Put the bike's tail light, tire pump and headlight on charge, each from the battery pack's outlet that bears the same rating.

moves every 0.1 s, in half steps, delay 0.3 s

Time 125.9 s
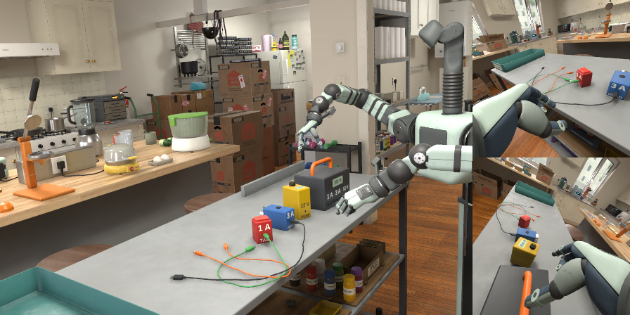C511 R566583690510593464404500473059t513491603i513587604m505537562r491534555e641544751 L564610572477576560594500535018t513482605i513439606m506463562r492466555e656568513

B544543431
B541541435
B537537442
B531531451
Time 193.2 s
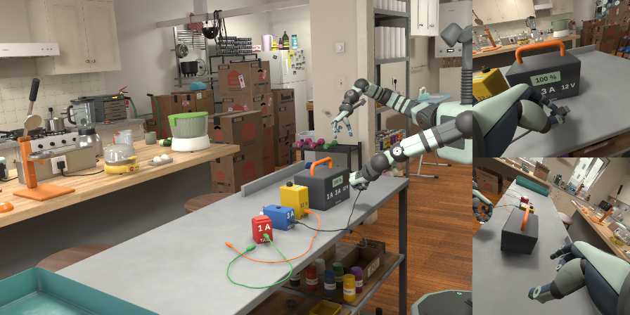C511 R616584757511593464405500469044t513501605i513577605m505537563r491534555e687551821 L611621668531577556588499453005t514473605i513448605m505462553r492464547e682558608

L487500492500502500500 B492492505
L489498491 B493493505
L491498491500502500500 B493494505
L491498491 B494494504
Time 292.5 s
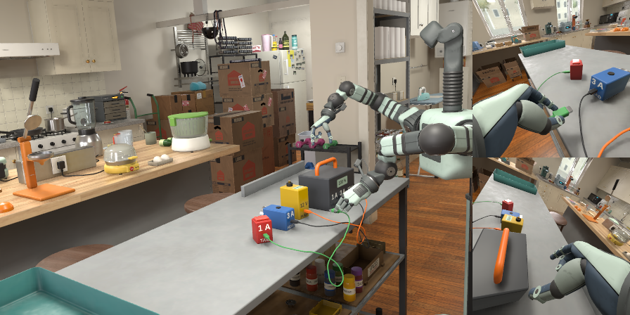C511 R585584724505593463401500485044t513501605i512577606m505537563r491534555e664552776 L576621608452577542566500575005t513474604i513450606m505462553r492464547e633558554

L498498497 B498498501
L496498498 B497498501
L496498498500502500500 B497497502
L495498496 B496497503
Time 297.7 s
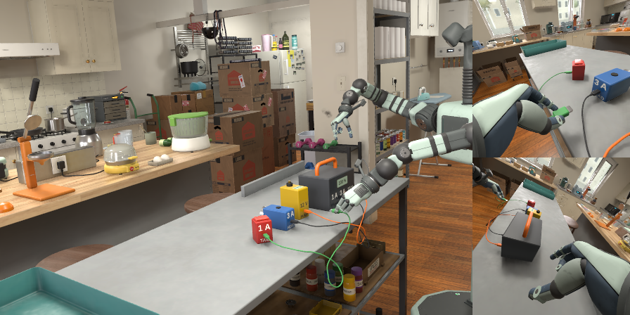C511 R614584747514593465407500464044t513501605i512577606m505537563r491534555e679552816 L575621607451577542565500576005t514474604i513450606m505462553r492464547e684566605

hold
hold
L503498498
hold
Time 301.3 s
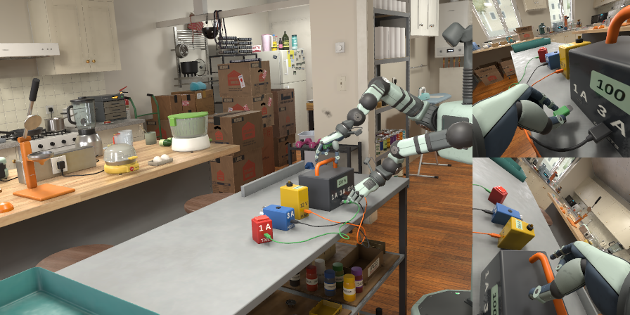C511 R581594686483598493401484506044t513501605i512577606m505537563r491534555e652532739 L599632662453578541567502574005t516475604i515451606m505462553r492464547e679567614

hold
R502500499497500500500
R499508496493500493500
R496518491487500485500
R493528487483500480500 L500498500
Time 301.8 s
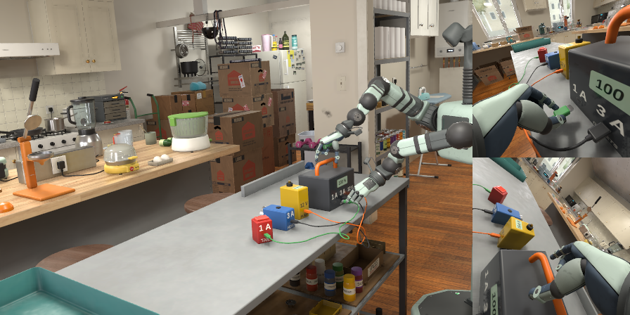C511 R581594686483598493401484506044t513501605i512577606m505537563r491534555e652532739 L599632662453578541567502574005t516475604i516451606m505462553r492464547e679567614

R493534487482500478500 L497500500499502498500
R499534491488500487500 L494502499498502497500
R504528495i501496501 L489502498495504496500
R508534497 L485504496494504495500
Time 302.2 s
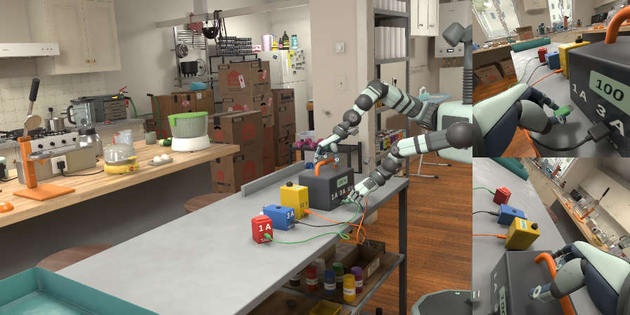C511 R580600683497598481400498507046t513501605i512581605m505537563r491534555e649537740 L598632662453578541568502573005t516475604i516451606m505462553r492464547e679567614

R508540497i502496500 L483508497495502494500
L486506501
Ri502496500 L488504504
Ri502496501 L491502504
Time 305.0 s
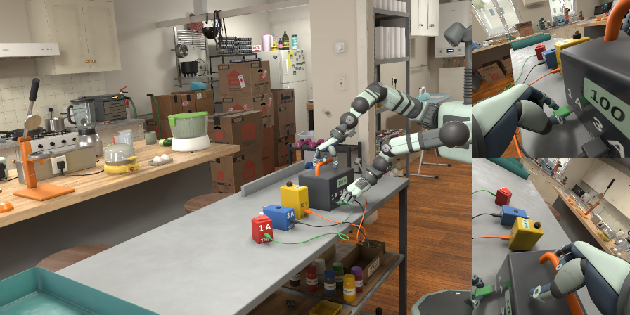C511 R579600683495598480400496508044t513501605i512579605m505536561r491534555e648538740 L593633663456581539563497577005t515474604i516451606m505462553r492464547e675568622

Ri503489501
hold
Rm500503508
hold
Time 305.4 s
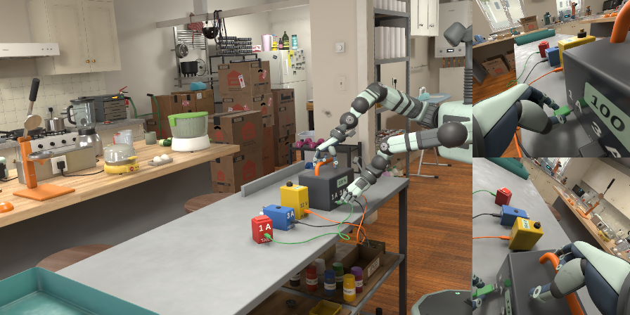C511 R579600683494598480400496508044t513501605i513579605m505536562r491534555e648538740 L593633663456581539561496579005t516475604i516451606m505462553r492464547e675568623

Ri503488501
L500502500498502501500
L500504500497504502500
Rm500504508 L498504501497504502500
L497502500498504501500
Ri503487501 L500502500498504501500
L499502498
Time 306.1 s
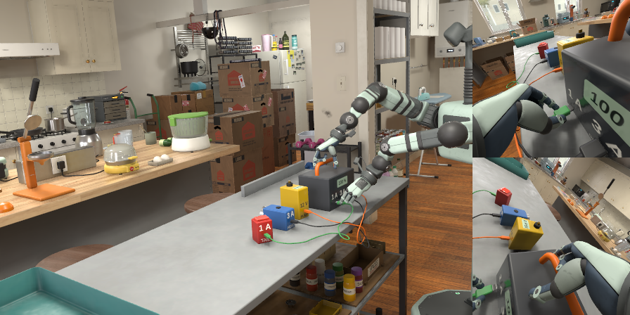C511 R579600683494598480400496508044t513501605i512579605m505536562r491534555e648538740 L593633664455581538563498578005t517475604i516451606m505462553r492464547e675568623

R508540497499496491500i503486500
hold
hold
hold
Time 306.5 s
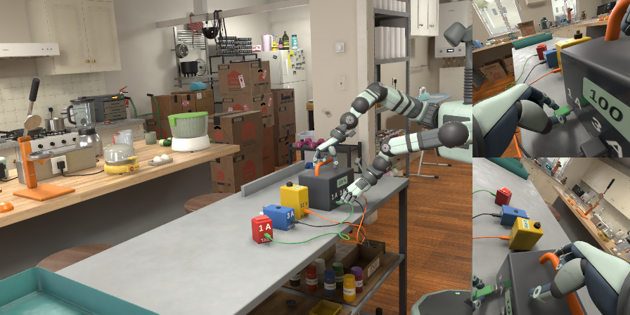C511 R579600683495598479400496508044t513501605i512579605m506536561r491534555e648538740 L593633663456581538564499577005t517475604i516451606m505462553r492464547e675568622

Ri503486501 L498502501498506501500
L496500501497508502500
Ri503485501m499504509 L494500499498508501500
L496500501498508501500
Ri504485501
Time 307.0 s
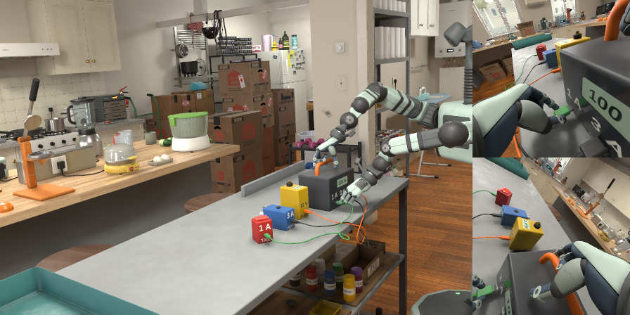C511 R579600683495598479400496508044t513501605i512579605m506536561r491534555e648538740 L593633664456581539566500575005t517475604i516451606m505462553r492464547e675567621

L496502501
Ri503484501
Ri503484501 L496502501
hold
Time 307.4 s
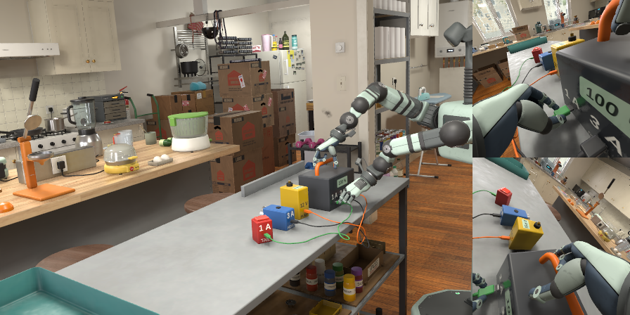C511 R579600683495598479400496508044t513501605i513579605m505536561r491534555e648538740 L592633664457581539569502572005t517475604i516451606m505462553r492464547e676567621

L497502502
Ri503484501
hold
Ri503483501
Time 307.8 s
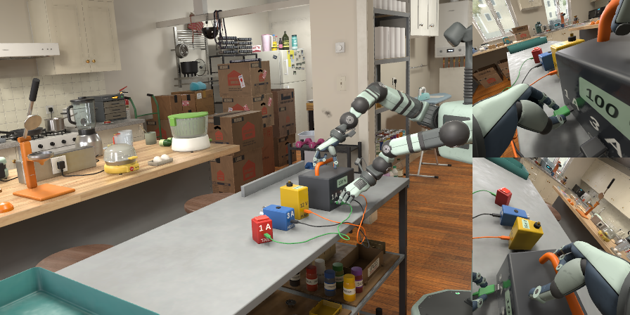C511 R579600683495598479400496508044t513501605i513579605m505536561r491534555e648538740 L592633664457581539569502572005t516475604i516451606m505462553r492464547e676567621

Rm500504510
hold
L497502502502496499500
L496502505505494496500
L496504508505494496500e497508510
Ri504482500 L494504509e494508509
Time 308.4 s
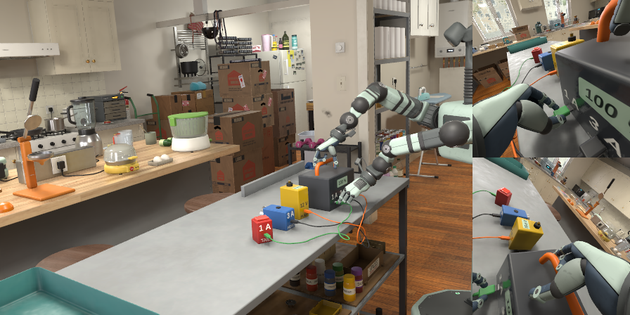C511 R579600683494598479400496508044t513501605i512579605m505536562r491534555e648538740 L592633664457581539568501573005t516475604i516451606m505462553r492464547e675567622

L494504509e496506508
Le496504505
L495502506
hold
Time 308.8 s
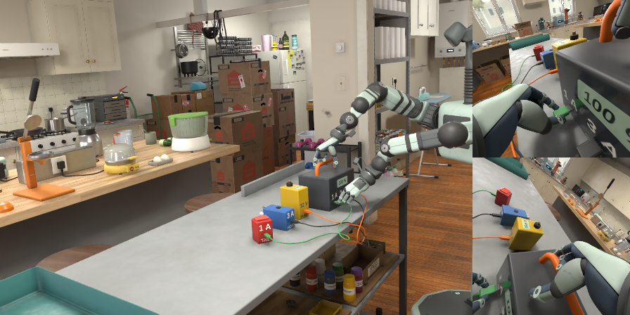C511 R579600683494598480400496509044t513501605i512578605m505536562r491534555e648538740 L592633665457581539566499575005t515474604i516451606m505462553r492464547e675568623

Ri504482500
hold
Ri504481500m500505509
hold
Lt504477491i502522489
Lt505466482i504532480m500500501
Lt506462478i507535476
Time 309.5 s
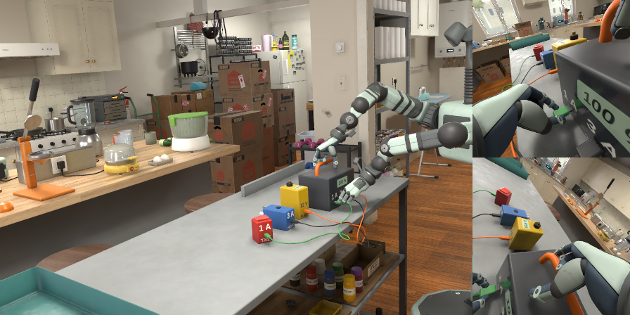C511 R579600683494598480400496509044t513501605i512578605m506536562r491534555e648538740 L592633665457581539566499575005t515474604i516450606m505462553r492464547e675568623

Li509535477
Lt506462478m500500499
L491502509502498499500
Ri504481500m498504509 L489502513
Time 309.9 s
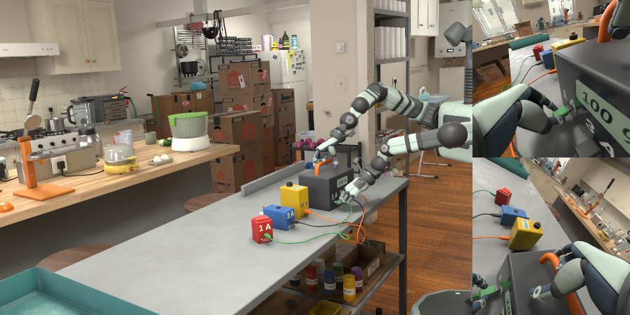C511 R579600683494598480400496509044t513501605i512578605m506536562r491534555e648538740 L591633665457581540566499575004t515473604i513451605m505462553r492464547e675568623

L488502518
L485502521
L485504521
Ri504480500 L487504519
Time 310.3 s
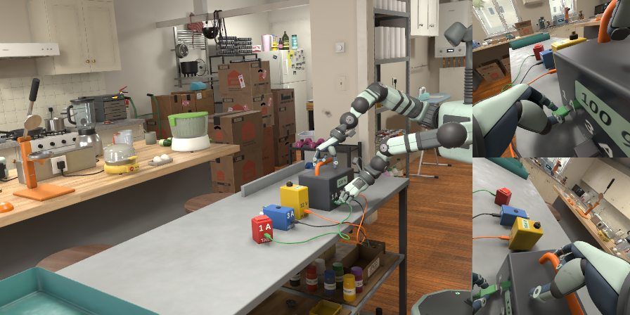C511 R579600683494598480400496509044t513501605i513578605m505536562r491534555e648538740 L591633666457581539565499576004t514473604i513451605m506462552r492464547e674568624

R508540494 Li509537476
hold
Ri503481500 Lt503464479i509537475
hold
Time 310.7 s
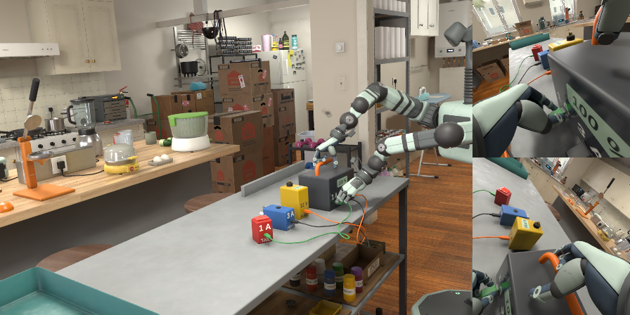C511 R579600683494598480400496509044t513501605i513578605m505536562r491534555e648538740 L589633668456581539565499576003t516472604i513450606m506462552r492464547e673569627

hold
Rm500503509 L496504505500504500500t502480492i504522491
L497502502498506501500t501500500i500501500
L497502500497508502500i500499500
L496502498497506502500t500500499
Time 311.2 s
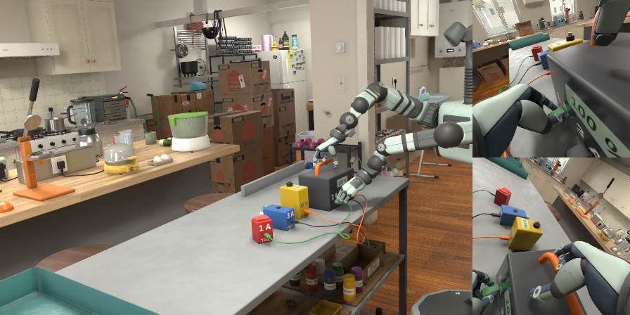C511 R579600683494598479400496509044t513501605i513578605m505536562r491534555e648538740 L589633667457581539566499575004t516473604i513449606m506462552r492464547e673569626

L498502494498504501500t500500499i500500499
Ri502481501 L500502493t500501500
L506504488t500504500i500496500m500500501
Ri502482500 L513504483t499505501i500493500m500500502r500501504
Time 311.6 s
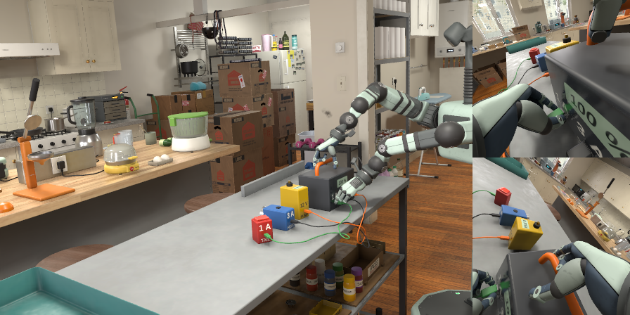C511 R579600683495598479400496509043t512501605i513577605m505536561r491534555e648538740 L589633667457581539569502572008t516475604i513447606m506462552r492464547e674568625

L517504483t497505500i500495500m500501506
Rm500504509 L516504481t497502501i500498500m500500505r500501505
L511504487t498500500m500500505r500501504
Ri503483500 L504504492i500501500m500501504r500501504
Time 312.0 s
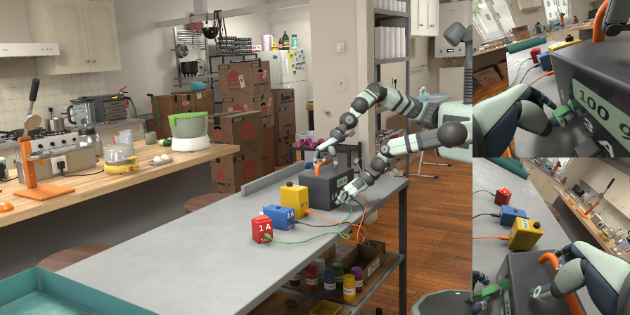C511 R579600683494598479400496509043t512501605i513576606m505536562r491534555e648538740 L592633665457581539569502572015t515480604i513442605m506462555r492465550e675568621

Rm500504509 Lt500499500
Lm500500502
Ri503484500
hold
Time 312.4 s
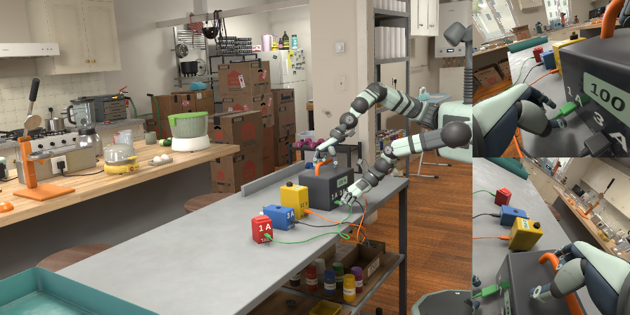C511 R579600683494598479400496508043t512501605i512577606m506536562r491534555e648538740 L593634663457581539569502572014t513480605i513442606m506464561r492466555e676567619

Lt500498500i500502500
L500500500t500495500i500506500
L498498501
Lt499495500i500506500
Ri503485500 Lt499495500i500506500
L499500498t500495500i501506500
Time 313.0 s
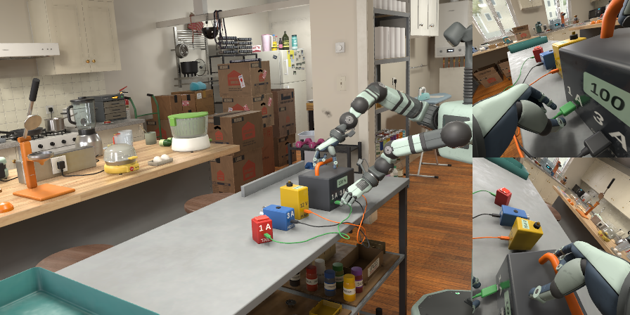C511 R579600683495598479400496508043t512501605i512577606m506536562r491534555e648538740 L593633663457581539569502572007t513475605i513447606m506463562r492466555e676567619

Lt500495500i501506500
Lt500495500i501506499
Ri503485500 Lt501492498i502509497
Lt502481493i504519492m500500498r500500498
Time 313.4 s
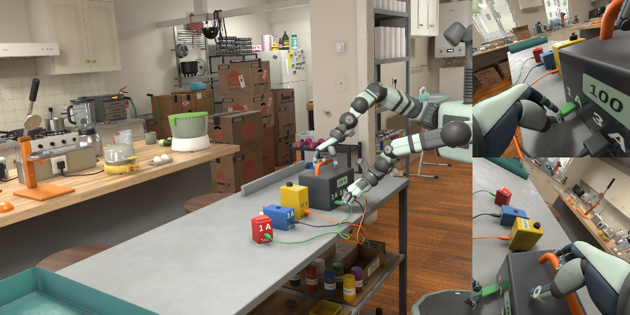C511 R579600683495598479400496508043t512501605i512577605m506536562r491534555e648538740 L593633663457581539569502572000t513471605i513453606m506463562r492466555e676567619

Lt503479491i504521490m500500497
Lt502480491r500500497
Ri504486500 Lm500500497
Rm499504509 Lr500500498
Lt502480492m500500497r500500498
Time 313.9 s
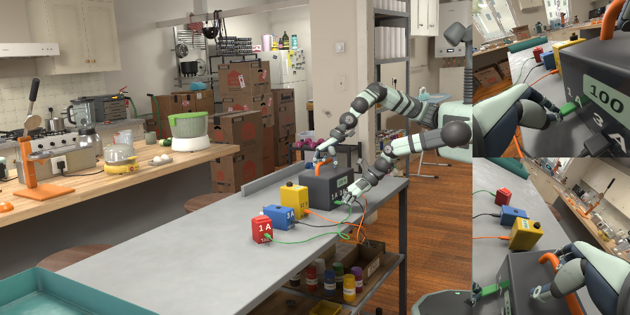C511 R579600683495598479400496508043t512501605i513577605m506536562r491534555e648538740 L593633663457581539569502572000t513468604i514456606m506463558r492466552e676567619

L498502501
L498502504m500500498r500500498
Ri503486500 L495502506t502478490i504522489m500500498r500499498
L493500510502500499500t503475488i505526486m500500498r500499498
L492500513t504471485i506530483m500500498
L490500517503498500500t505468482i507533479m500499498r500499499
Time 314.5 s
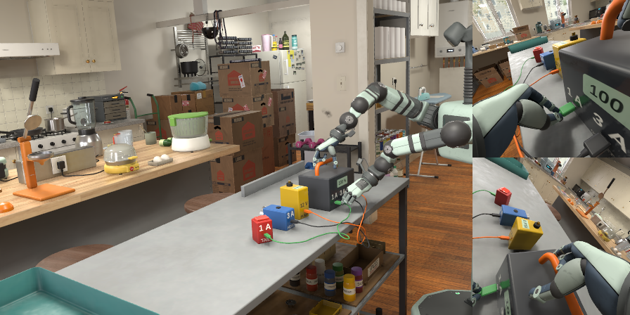C511 R579600683495598480400496509043t512501605i513577605m505536562r491534555e648538740 L593633663457581539569502573000t512468605i514455606m506463555r492466549e676567620

L490500517t506465479i508536475r500499499
L491500519t506469479i509536473
Lt506468478i509537472
Ri502485501 Li509538472
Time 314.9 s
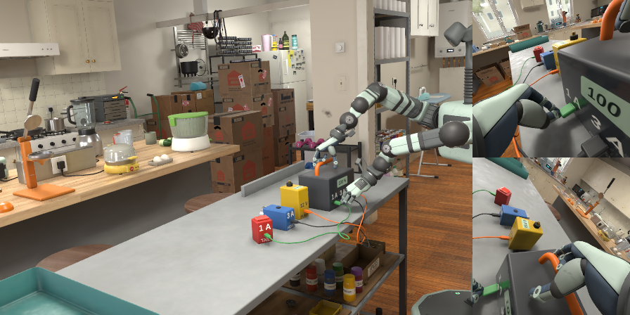C511 R579600683495598480400496509044t513501605i513578605m505536562r491534555e648538740 L592633664456581538567501574000t512462603i514457606m506462552r492464548e675567622

Rm500503508 Li509538471
hold
hold
L493502515t506469480i509538472
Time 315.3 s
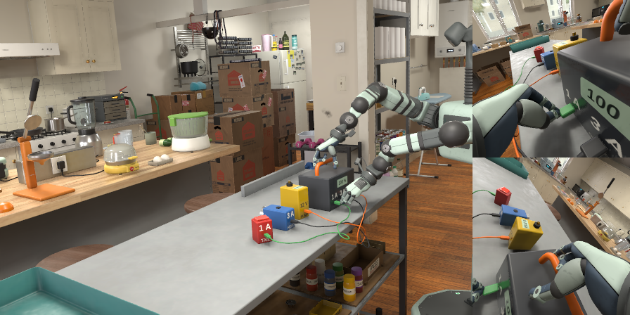C511 R579600683495598479400496509044t513501605i512578605m506536562r491534555e648538740 L592633664456581538567501574000t512462602i514456606m506462552r492464547e675567622

Ri503485501 L495502514t504479488i506529482m500501502r500500501
Rm499502508 L497502510t502500499i502505496m500501505r500501504
L499502506500504500500t501517502i499487500m500501508r500500506
L500502503500506500500t501519502i499486499m500499506r500502506
L499502498t500519502i498485500m500500502r500501504
L498502494t500509501i499488500m499500502
Lt500502500i500497500r500500501
